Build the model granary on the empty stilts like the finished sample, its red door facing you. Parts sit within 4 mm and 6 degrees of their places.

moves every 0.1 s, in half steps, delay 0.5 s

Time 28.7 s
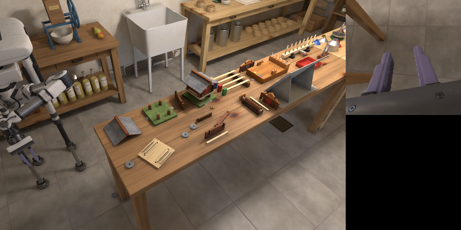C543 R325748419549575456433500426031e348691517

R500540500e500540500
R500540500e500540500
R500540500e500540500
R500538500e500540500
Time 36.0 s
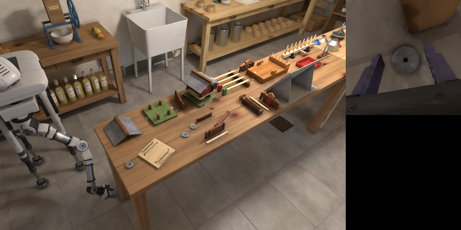C543 R376962489554580527546500411059e327841521

R500500500500498500471
hold
R500500500500500500500
hold
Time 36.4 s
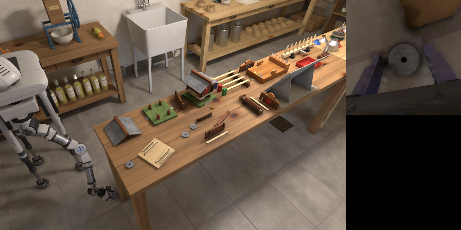C543 R376966489554580527546500411059e325843518

hold
hold
hold
hold
R496478497
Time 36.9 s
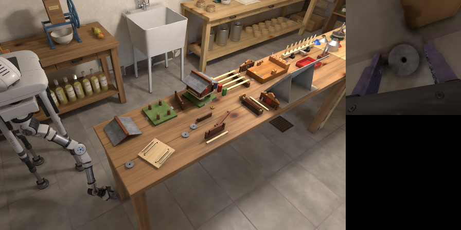C543 R376966489554580528546500411047e325843518

R495452494
R492426488500504500500
R486410480500508500500
R481400471500514500500e545434540
R480398463501520502500
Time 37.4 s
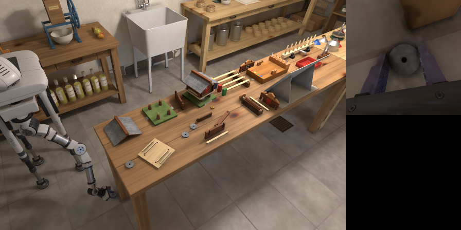C543 R376966489553580528546500411042e326842519

R477400458503524501500
R477400453502526499500
R475400450500528500500
R475400450500530500500
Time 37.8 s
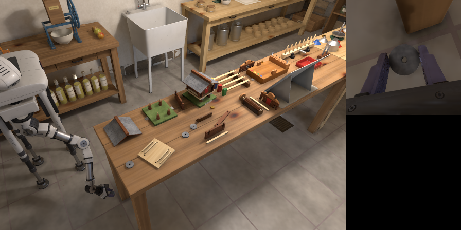C543 R374949486555580525542499409042e334831529

R475400450500534500500e531426505
R477400449500534500500e530424501
R475400450500534500500e526422498
R475400450500536500500
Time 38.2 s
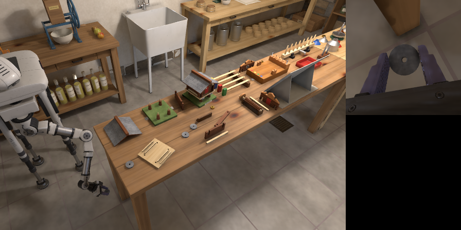C543 R369928477558580515525500403042e342817533

R473400451500536500500
R474400453500536500500
R474402453500536500500e513412494
R474400453500534500500e510408488
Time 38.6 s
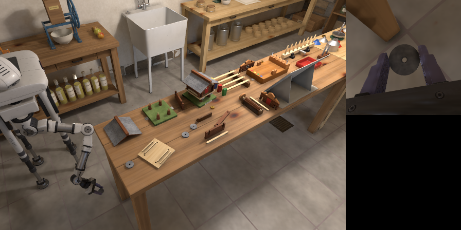C543 R363904465560580499499500400042e348801534

R473400451500534500500e503412492
R473400451500534500500e497412495
R473402451500532500500e494408492
R473400451500528500500e489406487
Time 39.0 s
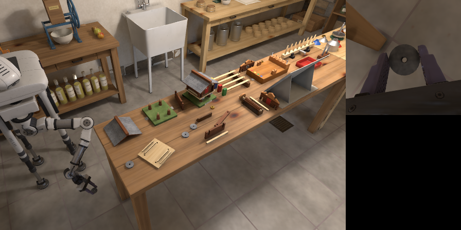C543 R358885456558580485475500403042e351784533

R472404453498526501500e484416495
R474410457498522501500e485448510
R480420463500518500500e489476519
R483434470500514500500e495498521
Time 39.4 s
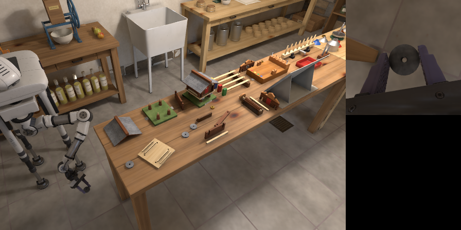C543 R352864446553580471452500412042e351765531

R487450478500510500500e497498513
R492466484e498490501
R496482491500502500500
R498494496
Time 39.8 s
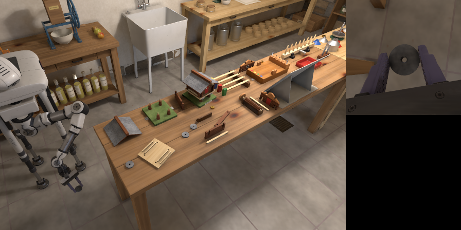C543 R346844437547580462437500422042e348753532

hold
hold
R502498499
R502494499
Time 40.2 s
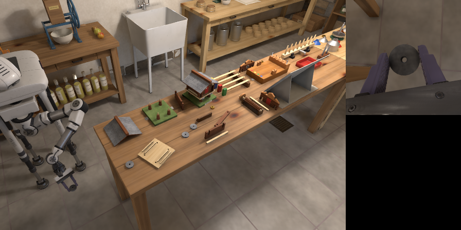C543 R344835432545580460433500426042e347751533

R500488500e500488500
R500480500e500480500
R500474500e502472499
R500468500e500468500
R500462500e500462500
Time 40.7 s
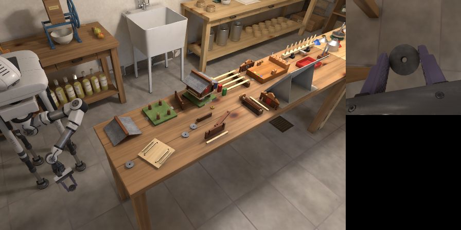C543 R344834432544580460433500426042e347751533

R500456500e499458503
R500450500e497452504
R500452500e497454504
R500458500e498460501
